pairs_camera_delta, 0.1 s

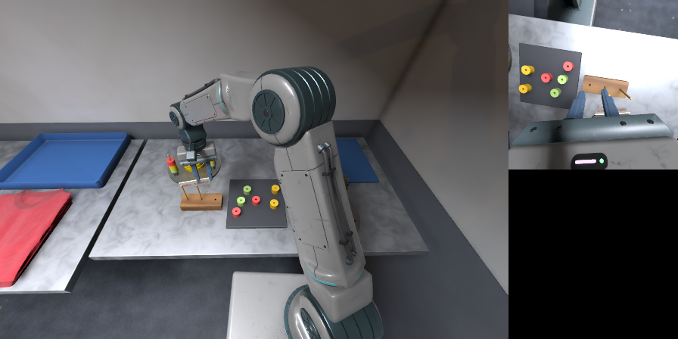R -169 26 685, 6 78 62, -97 19 -15, 30. Base. Camera 716, 0 -67 -75

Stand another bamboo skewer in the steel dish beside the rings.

position x=-35 y=+0 z=+12 rotation rx=+1.9 ry=+2.8 rz=+4.7 | base forward=+0 left=+0 turn_left=+0.0
